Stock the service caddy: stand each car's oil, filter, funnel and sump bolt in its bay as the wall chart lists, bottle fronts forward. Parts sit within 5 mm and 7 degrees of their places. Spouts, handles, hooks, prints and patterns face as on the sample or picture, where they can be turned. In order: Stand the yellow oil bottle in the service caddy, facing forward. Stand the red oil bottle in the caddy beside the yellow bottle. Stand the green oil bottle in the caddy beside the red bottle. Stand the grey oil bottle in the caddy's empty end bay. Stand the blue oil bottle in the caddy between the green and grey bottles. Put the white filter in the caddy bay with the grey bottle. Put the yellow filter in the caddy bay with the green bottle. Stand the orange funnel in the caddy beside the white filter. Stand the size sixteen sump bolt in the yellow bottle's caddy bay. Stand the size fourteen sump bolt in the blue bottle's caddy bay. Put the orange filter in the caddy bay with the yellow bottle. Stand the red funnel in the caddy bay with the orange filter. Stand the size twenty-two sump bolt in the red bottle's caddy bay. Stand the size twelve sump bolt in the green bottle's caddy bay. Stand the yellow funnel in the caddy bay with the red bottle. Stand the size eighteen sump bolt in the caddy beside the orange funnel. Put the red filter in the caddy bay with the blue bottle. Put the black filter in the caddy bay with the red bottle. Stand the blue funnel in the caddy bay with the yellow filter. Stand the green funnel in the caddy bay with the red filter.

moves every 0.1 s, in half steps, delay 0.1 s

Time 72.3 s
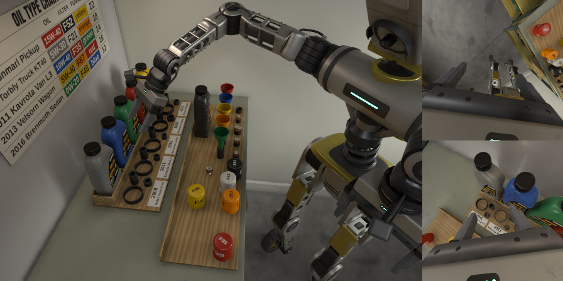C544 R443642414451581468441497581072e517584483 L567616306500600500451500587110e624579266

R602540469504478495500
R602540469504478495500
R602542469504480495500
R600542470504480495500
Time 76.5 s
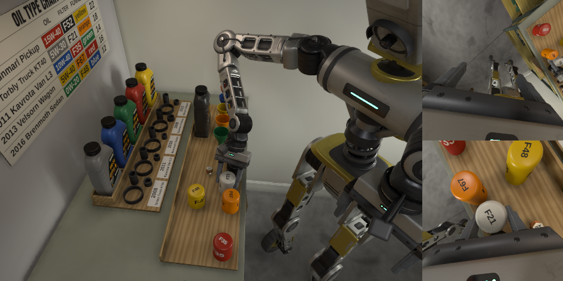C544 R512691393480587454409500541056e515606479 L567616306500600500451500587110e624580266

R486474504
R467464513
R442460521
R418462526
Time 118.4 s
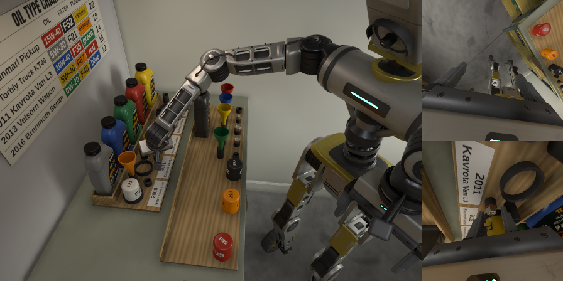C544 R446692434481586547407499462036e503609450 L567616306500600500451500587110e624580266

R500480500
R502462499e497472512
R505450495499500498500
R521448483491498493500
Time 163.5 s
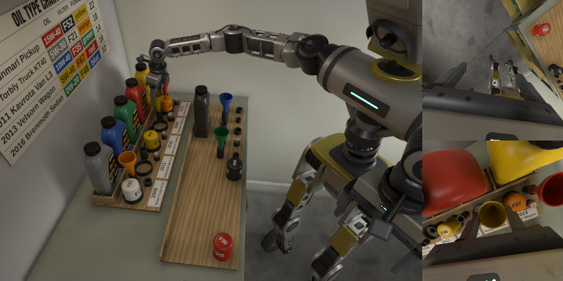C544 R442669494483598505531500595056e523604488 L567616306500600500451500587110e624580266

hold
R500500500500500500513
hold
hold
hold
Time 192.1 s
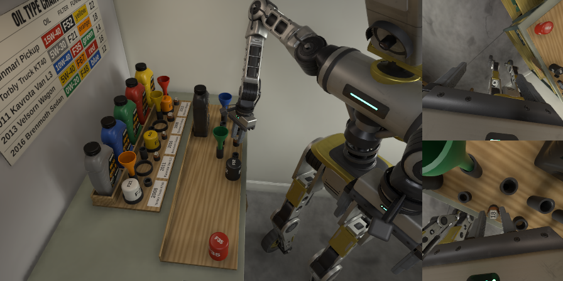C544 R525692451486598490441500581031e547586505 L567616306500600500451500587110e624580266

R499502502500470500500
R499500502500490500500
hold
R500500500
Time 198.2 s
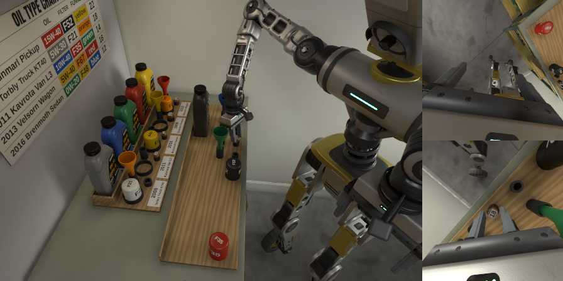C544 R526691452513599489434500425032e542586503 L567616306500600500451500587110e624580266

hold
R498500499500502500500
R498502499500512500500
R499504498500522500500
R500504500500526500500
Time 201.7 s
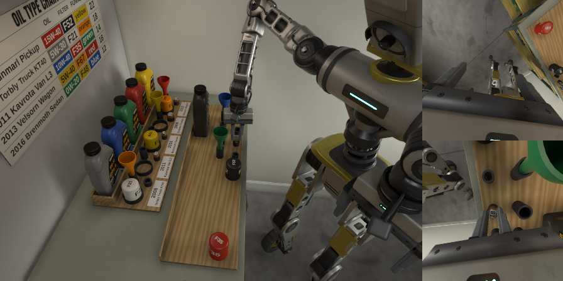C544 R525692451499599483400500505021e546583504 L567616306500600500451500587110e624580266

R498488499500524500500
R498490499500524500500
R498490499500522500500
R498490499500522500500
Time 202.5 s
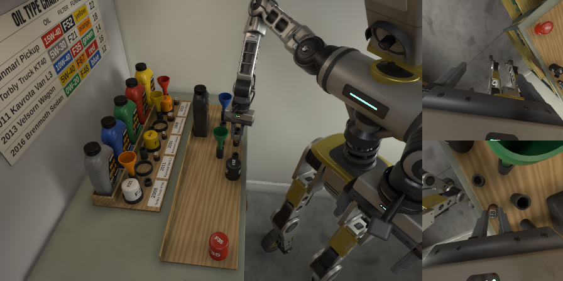C544 R525691451494599484407500537022e547583504 L567616306500600500451500587110e624580266

R500492500500522500500e513500506
R500492500500522500500
R500492500500522500500
R500492500500522500500
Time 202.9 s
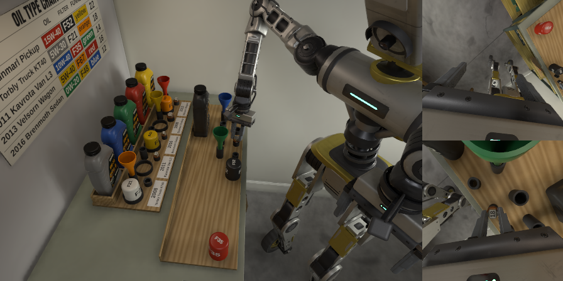C544 R525691451492599485413500549023e548584505 L567616306500600500451500587110e624580266

R500492500500522500500
R500492500500522500500
R500494500500522500500
R500494500500522500500
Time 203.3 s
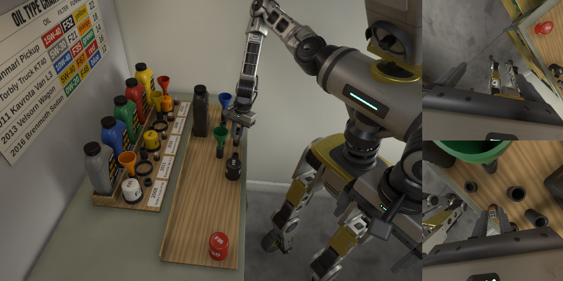C544 R525691451490599487422500562023e548584505 L567616306500600500451500587110e624580266

R500494500500522500500
R499494502500522500500
R499494502500522500500
R499494502500522500500
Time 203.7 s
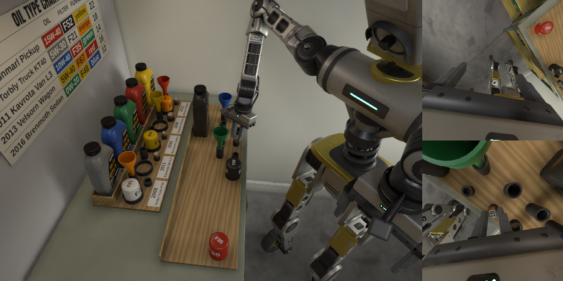C544 R525691451488599488433501574023e549585505 L567616306500600500451500587110e624580266

R500494500500522500500
R500494500502520501500
R500494500500520500500
R500494500499520502500
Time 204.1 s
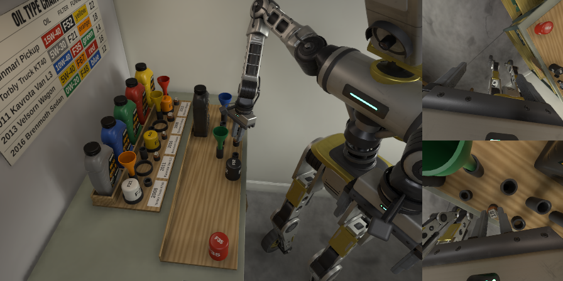C544 R525690451486599491445500584023e549586506 L567616306500600500451500587110e624580266

R499496502499520502500
R499496502500520500500
R501496502501520498500
R499496502500520500500
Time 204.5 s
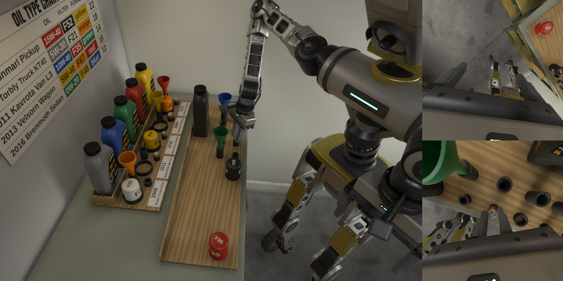C544 R525690451484598492459500591022e549586506 L567616306500600500451500587110e624580266

R500496500500520500500
R500496500502520501500
R501496502502520501500
R502496501500514500500
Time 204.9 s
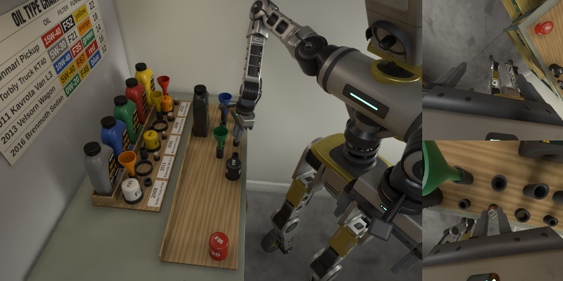C544 R525690451484599495474500597021e548587505 L567616306500600500451500587110e624580266

hold
hold
R500498500500500500511
R502500501500498500500
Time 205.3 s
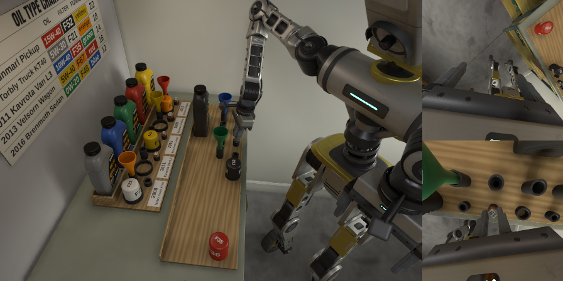C544 R525690452483598496480500598020e548588505 L567616306500600500451500587110e624580266

R502504501500486500500
R502508501500470500500
R500508500500454500500
R500506500500440500500
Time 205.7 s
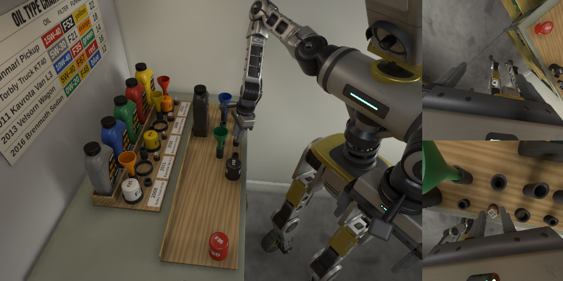C544 R525691452483598494469500595031e548587505 L567616306500600500451500587110e624580266

R501502498500434500500
R502500499500432500500
R500500500499432502500
R500500500499432502500
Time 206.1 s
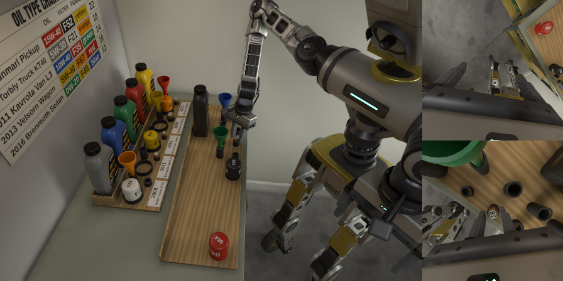C544 R525692451488599488428500570031e548585505 L567616306500600500451500587110e624580266

R500500500500432500500e498496499
R500500500500432500500
R501500498500432500500
R502500499500432500500
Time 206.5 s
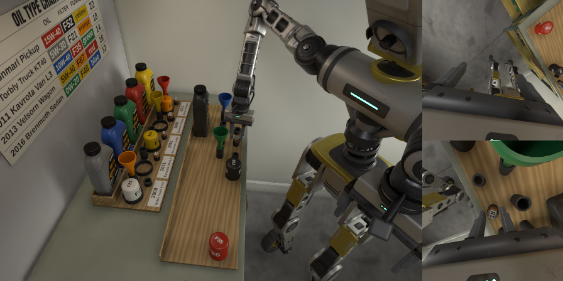C544 R525692451497599483402500519031e546584504 L567616306500600500451500587110e624580266

R502500501499432502500
R501500502499432502500
R500500500500432500500
R500500500500434500500
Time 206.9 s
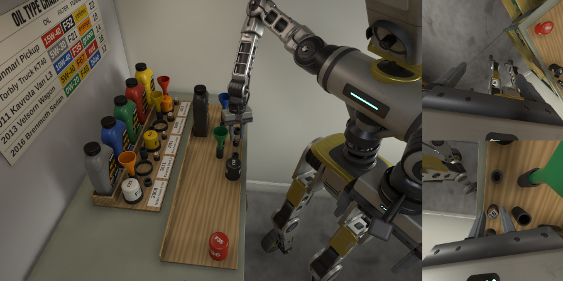C544 R526692451504598483404500474031e545584504 L567616306500600500451500587110e624580266

R500500500500446500500
R502500501500462500500
R500500500500480500500
hold
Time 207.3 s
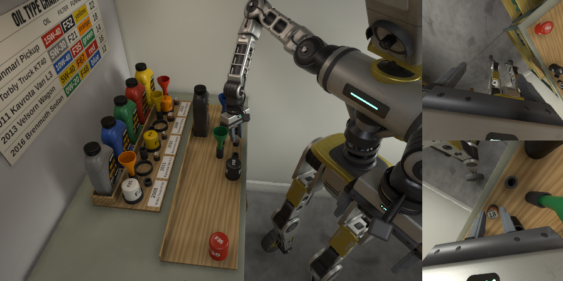C544 R526692451511598487422500438031e543585503 L567616306500600500451500587110e624580266

hold
hold
R500500500500500500469
hold
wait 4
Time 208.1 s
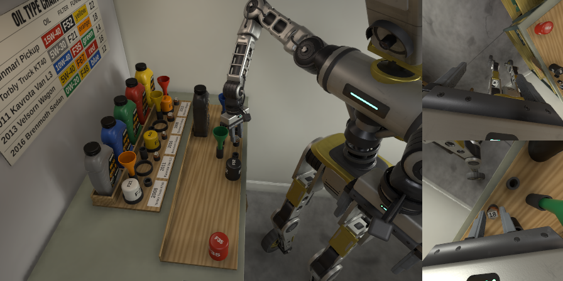C544 R526692451511598487424500435031e543586503 L567616306500600500451500587110e624580266

hold
hold
R500500500500506500500
R500498500500514500500
R500496500500522500500
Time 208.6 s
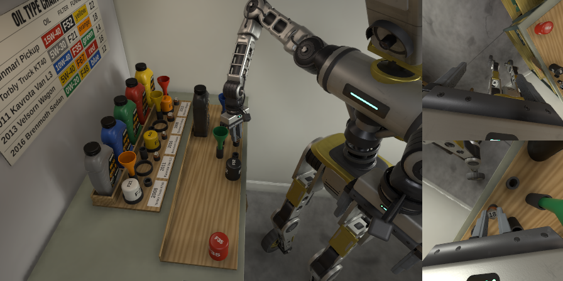C544 R526691451511599487422500437020e543585503 L567616306500600500451500587110e624580266

R500494500500524500500
R500494500500524500500
R500492500498524499500
R500490500498524499500
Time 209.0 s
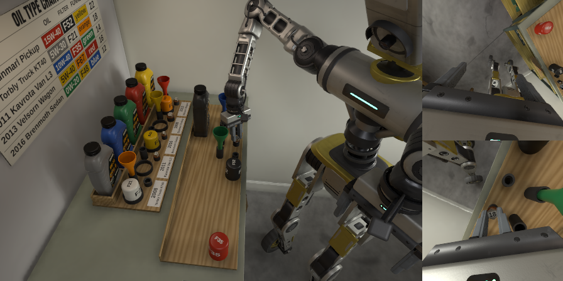C544 R526691451509599485413500450020e543585503 L567616306500600500451500587110e624580266

R500488500500526500500
R500488500500526500500
R500488500500524500500
R500488500500524500500
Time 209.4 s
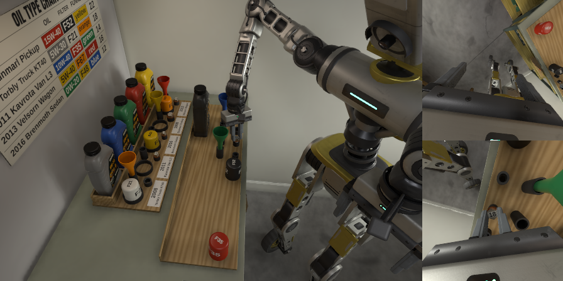C544 R526691451506598483406500465021e544584503 L567616306500600500451500587110e624580266

R500488500500524500500
R500488500500526500500
R500488500500526500500e517494507
R500486500500524500500e515496504
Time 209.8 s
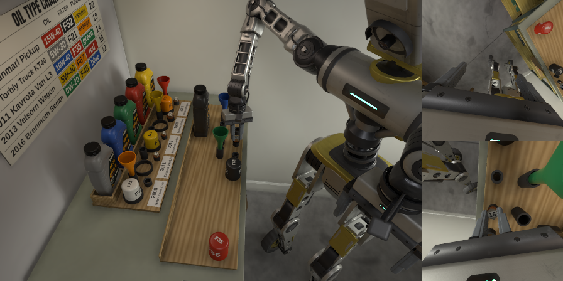C544 R526691451503598483402500481021e545583504 L567616306500600500451500587110e624580266

R500486500500524500500
R500488500500524500500
R500488500500524500500
R500488500500524500500
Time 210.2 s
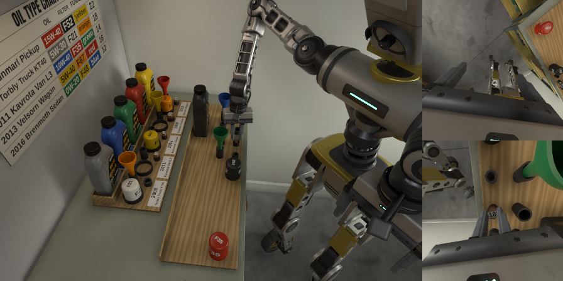C544 R525691451500599483400500497021e546583504 L567616306500600500451500587110e624580266

R500488500498526499500
R500488500498526499500
R500488500500526500500
R500488500500524500500
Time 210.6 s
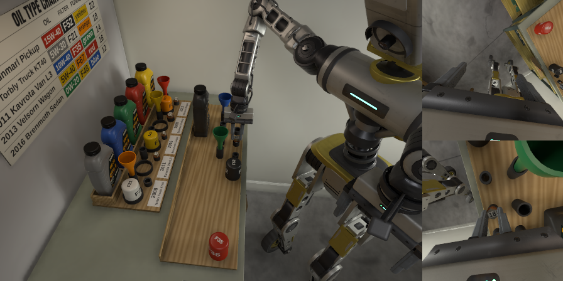C544 R525691451498598482401500514022e547583504 L567616306500600500451500587110e624580266

R500488500500524500500
R500490500500524500500
R500490500500524500500
R500490500500524500500
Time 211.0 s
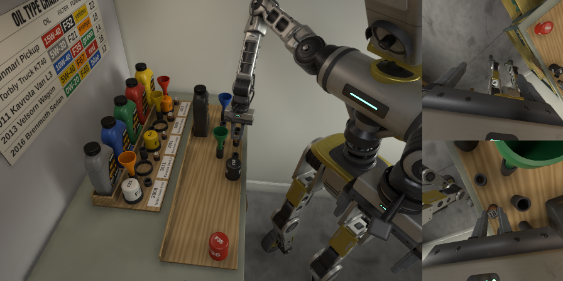C544 R525691451495598483404500530022e548583505 L567616306500600500451500587110e624580266

R500490500500524500500
R500490500500520500500
hold
hold
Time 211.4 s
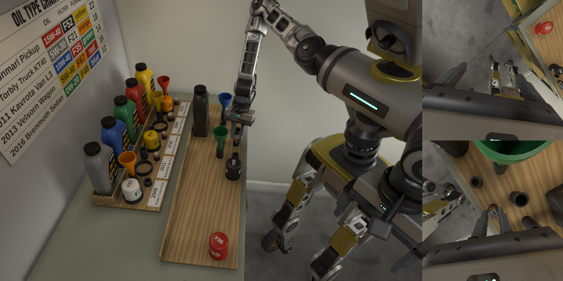C544 R525690451493598484410500543023e548583505 L567616306500600500451500587110e624580266

R500496500
R500500500
hold
hold
R500500500500500500510
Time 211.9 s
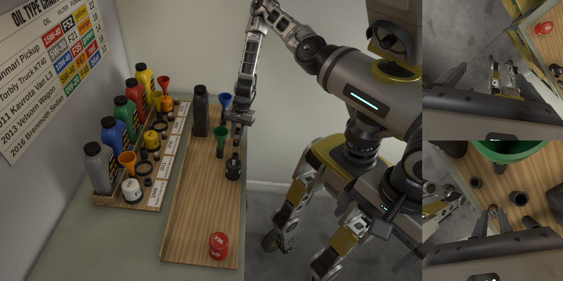C544 R525690451492598484410500544023e548583505 L567616306500600500451500587110e624580266

R500500500500500500508
R502502501500498500500
R504504501500486500500
R503506503500472500500
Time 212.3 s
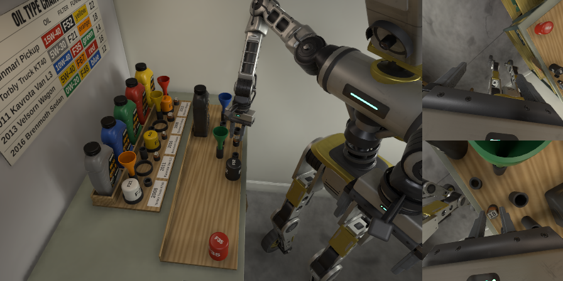C544 R525690451492598484410500543031e548583505 L567616306500600500451500587110e624580266

R501506502500462500500
R500504500500460500500
R500502500500474500500
hold
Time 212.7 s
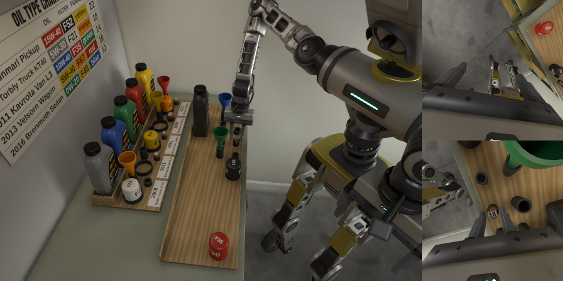C544 R525692451497598483402500519031e547583504 L567616306500600500451500587110e624580266

hold
R501500498500500500469
hold
R500498500
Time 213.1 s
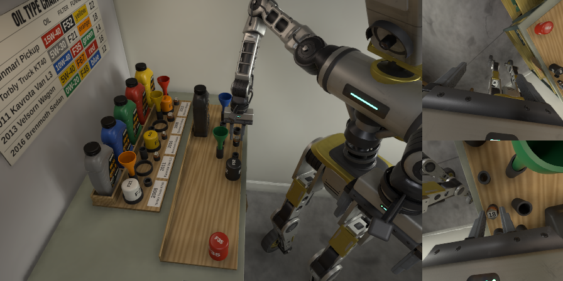C544 R525692451497598482401500515029e546583504 L567616306500600500451500587110e624580266

hold
R500502500500502500500
R499500502500510500500
R499500502501518498500
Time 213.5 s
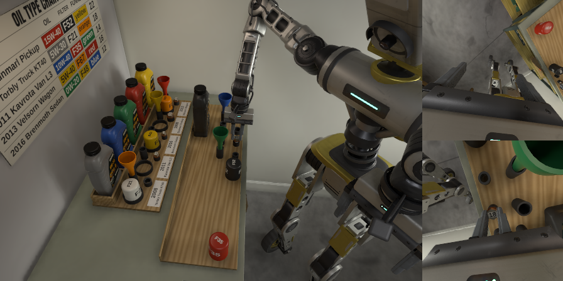C544 R525691451497598483401500516020e547583504 L567616306500600500451500587110e624580266

R499498502501524498500
R500496500500526500500
R500494500500526500500
R499492502500526500500
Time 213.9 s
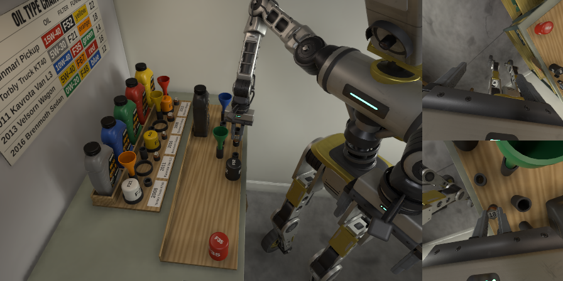C544 R525691451494598483404500530021e547583505 L567616306500600500451500587110e624580266

R499490502501526498500
R500490500501526498500
R500490500500526500500
R500490500500526500500
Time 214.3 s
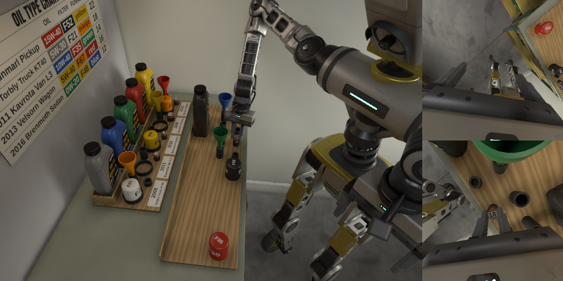C544 R525691451492599485412500547021e548584505 L567616306500600500451500587110e624580266

R500490500498526499500
R500490500500524500500
R500490500500524500500
R500490500500524500500
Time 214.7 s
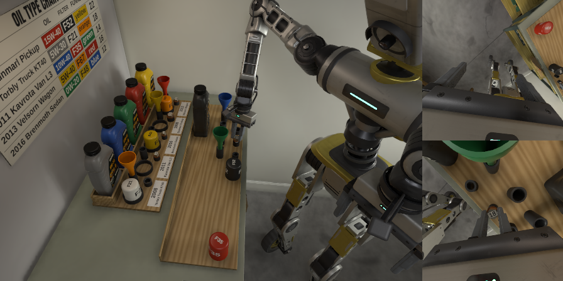C544 R525691451490599486419500559022e548584505 L567616306500600500451500587110e624580266

R500492500500524500500
R500492500500524500500
R500492500500524500500
R500492500500524500500
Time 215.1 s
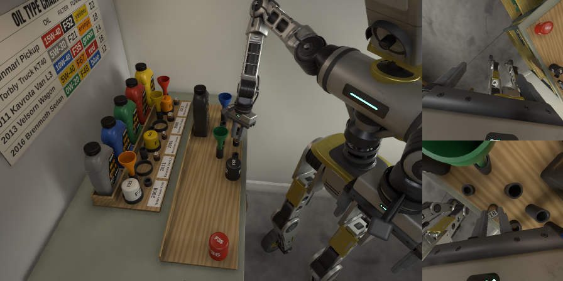C544 R525691451488599488430500572023e548584505 L567616306500600500451500587110e624580266

R500492500499524502500
R500492500499524502500
R499494502500524500500
R499494502500522500500
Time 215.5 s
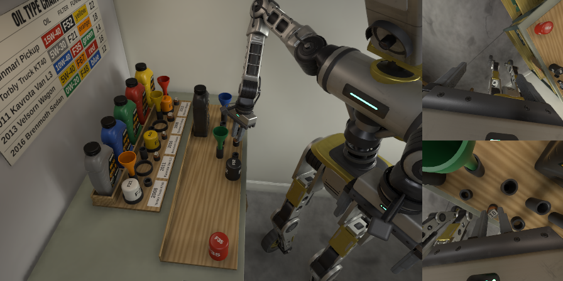C544 R525690451485598490445500584023e549585505 L567616306500600500451500587110e624580266

R499494502500522500500
R500494500500522500500
R499494502500522500500
R501494502500522500500
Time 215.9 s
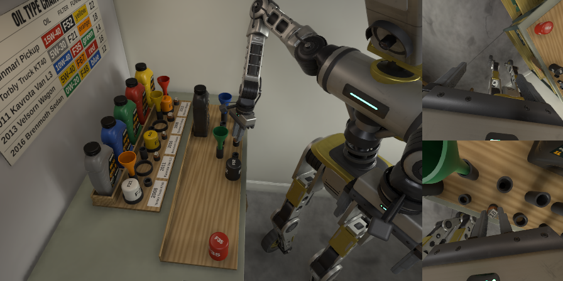C544 R525690451484598492460501592023e548586505 L567616306500600500451500587110e624580266

R501494502502522501500
R501496502502520501500
R500496500500512500500
hold
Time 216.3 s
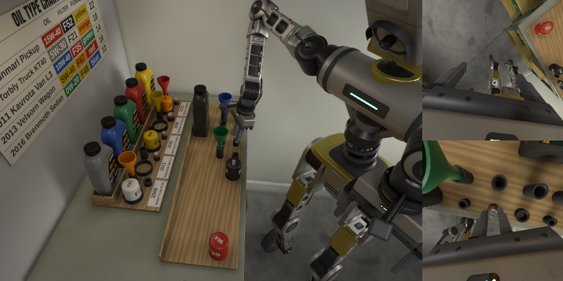C544 R525690452483598495473500596022e548587505 L567616306500600500451500587110e624580266

hold
R499498502500500500510
R500500500500498500509
R502504501500486500500
